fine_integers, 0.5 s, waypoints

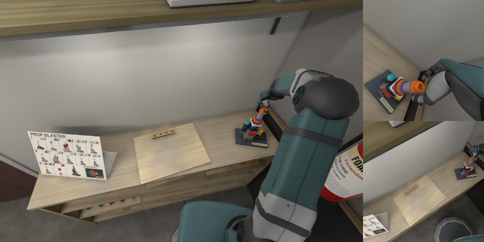R 685 -144 294, -10 -25 -96, 98 14 -14, 29, tips 15 16 125, 15 77 125, 7 44 74. Base. Head 11 51. Camera 14 187 927, 61 12 -78, 19 -98 0
68493,-14449,29393,19605,23061,-3985,2937,1534,1607,12453,1525,7708,12506,658,4380,7422,0,0,0,1893,8947

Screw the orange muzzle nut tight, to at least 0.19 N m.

68324,-13855,29454,6872,27021,-8892,2916,1542,1562,12453,1529,7713,12504,660,4383,7336,-6,-1,-7,1886,8947
